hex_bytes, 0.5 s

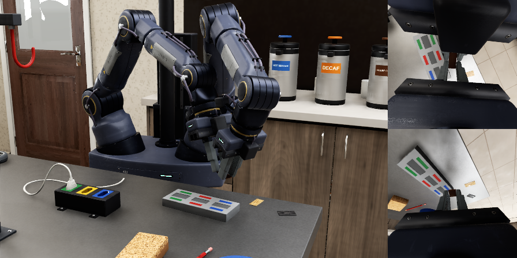R 65 343 1001, 23 91 -34, 83 0 56, 19. L 81 351 978, -24 90 35, 82 -1 57, 19. Camera 434, 0 24 97, 100 -1 0

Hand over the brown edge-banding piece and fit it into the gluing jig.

800800800800800800BB18027FB7FF800800800D9B
